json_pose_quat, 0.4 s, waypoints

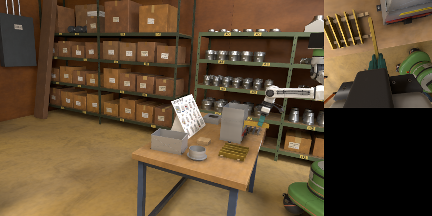R 766 -9 181, 15 -14 -98, -71 -71 0, 6. Base. Camera 1842 1213 604, -30 -93 -22, -95 30 4
{"arm": {"position": [0.766, -0.009, 0.181], "rotation": [0.038, 0.919, -0.382, 0.095], "gripper": 0.006}, "base": [0.000, 0.000, 0.000]}

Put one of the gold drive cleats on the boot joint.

{"arm": {"position": [0.742, -0.040, 0.157], "rotation": [0.039, 0.919, -0.382, 0.095], "gripper": 0.000}}
